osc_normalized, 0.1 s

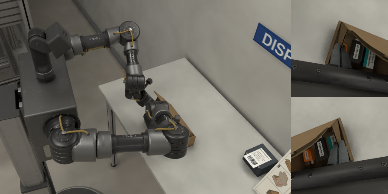R 579 -80 1027, 63 9 -77, 5 -100 -8, 2. L 548 134 1025, 63 10 -77, 25 -97 8, 2. Base. Camera 88 -950 2260, 25 66 -71, 95 -32 4

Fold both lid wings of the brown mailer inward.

[-0.026, -0.008, -0.054, 0.004, -0.072, 0.009, 1.00, -0.026, -0.005, -0.061, 0.028, -0.078, -0.014, 1.00, 0.000, 0.000, 0.000]
